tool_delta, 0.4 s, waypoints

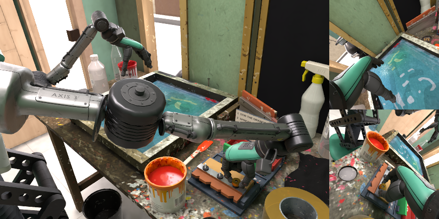R 152 519 486, 0 100 2, -76 -2 65, 8, tips 15 31 124, 15 62 125, 7 45 63, -10 43 56, -22 42 51. L -132 362 929, 0 100 0, -81 0 -59, 96, tips 15 12 123, 21 -106 124, 4 -106 125, -13 -107 122, -28 -104 102. Base. Camera 597, -3 51 86, 100 7 0

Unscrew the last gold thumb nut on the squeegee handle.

R500500500500501500492t500512496i503489496m500499501r500500500l501499501 L501500500500500500500 B500500500
